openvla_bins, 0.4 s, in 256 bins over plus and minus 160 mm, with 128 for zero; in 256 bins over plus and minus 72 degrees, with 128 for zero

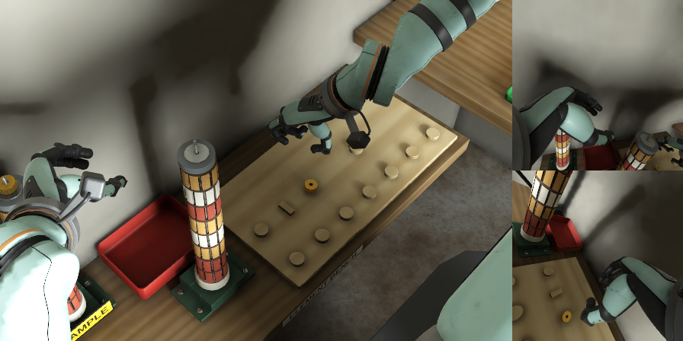R 66 -34 1051, 2 62 79, -94 -25 22, 22, tips 14 15 91, 14 63 92, 6 37 62. L -166 -1 725, 52 -15 84, 78 49 -39, 40, tips 13 -13 104, 18 -65 105, 4 -66 105. Base. Camera 949, -2 -62 -79

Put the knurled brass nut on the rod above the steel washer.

150 145 187 128 133 133 70 128 128 128 128 128 128 128 128 128 128 128 128 128 128 128 127 128 128 128 128 128 128 128 128 128 128 128 128
